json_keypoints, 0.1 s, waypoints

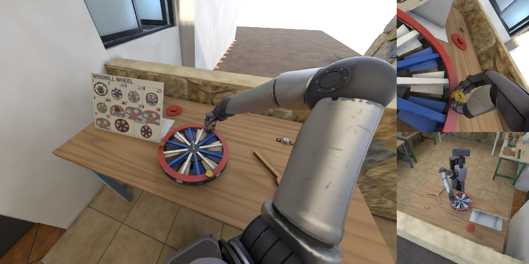R 524 -295 89, -1 1 -100, 100 -6 -1, 17, tips 11 24 104, 20 54 105, 4 53 105, -8 35 47. Base. Head -26 46. Camera 123 -38 540, 63 -30 -72, -43 -90 0
{"arm": {"points": [525.3, -296.2, 209.3, 505.6, -294.2, 89.5, 542.8, -296.4, 89.2], "thumb": [11.2, 23.6, 104.1], "index": [20.1, 53.8, 104.9], "middle": [4.3, 53.3, 105.0], "ring": [-8.1, 35.1, 47.2]}, "base": [0.0, 0.0, 0.000], "head": [-0.448, 0.798]}

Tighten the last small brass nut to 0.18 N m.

{"arm": {"points": [525.4, -298.0, 211.2, 517.0, -289.8, 91.2, 533.5, -305.5, 91.2], "thumb": [14.5, 40.5, 98.9], "index": [18.6, 44.8, 102.1], "middle": [4.4, 46.1, 102.2], "ring": [-8.6, 35.6, 46.7]}, "head": [-0.447, 0.798]}
